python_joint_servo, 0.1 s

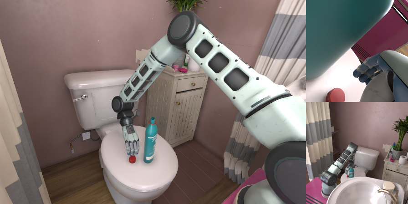R joints 9 60 24 96 -12 64 -155, 785 18 79, -1 0 -100, -100 9 1, 50, tips 13 8 104, 18 70 105, 3 70 105, -10 71 102, -23 73 92. Camera 283 314 603, 72 -55 -43, -57 -81 9
arm.servo_j([0.150, 1.044, 0.414, 1.680, -0.211, 1.123, -2.707])
arm.gripper.move(0.050)
arm.move_thumb(0.013, 0.008, 0.104)
arm.move_index(0.018, 0.070, 0.105)
arm.move_middle(0.003, 0.070, 0.105)
arm.move_ring(-0.010, 0.071, 0.102)
arm.move_little(-0.023, 0.073, 0.092)

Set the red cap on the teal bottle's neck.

arm.servo_j([0.149, 1.053, 0.412, 1.680, -0.215, 1.114, -2.707])
arm.move_little(-0.023, 0.072, 0.092)
